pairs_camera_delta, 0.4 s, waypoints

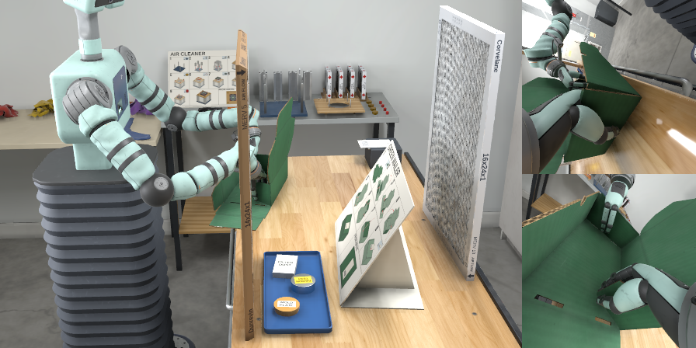R -9 73 2032, 3 92 39, 55 -34 77, 0, tips 16 34 104, 22 44 104, 4 43 101. L -1 -11 2222, 44 86 26, 17 -37 92, 5, tips 9 -30 103, 18 -47 104, 4 -49 104. Base. Camera 1821, -2 -92 -39

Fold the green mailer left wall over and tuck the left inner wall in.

R: position x=+1 y=+0 z=+4 rotation rx=+0.0 ry=-0.3 rz=+0.0 grip=+1 thumb thumb_x=-1 thumb_y=+23 thumb_z=-11 index index_x=-6 index_y=-13 index_z=-6 middle middle_x=+0 middle_y=-1 middle_z=+0 | L: position x=+2 y=+14 z=+10 rotation rx=-0.4 ry=+0.6 rz=-0.2 grip=-5 thumb thumb_x=+4 thumb_y=-4 thumb_z=-1 index index_x=+0 index_y=+1 index_z=+0 middle middle_x=+0 middle_y=+1 middle_z=+0 | base forward=+0 left=+0 turn_left=+0.0
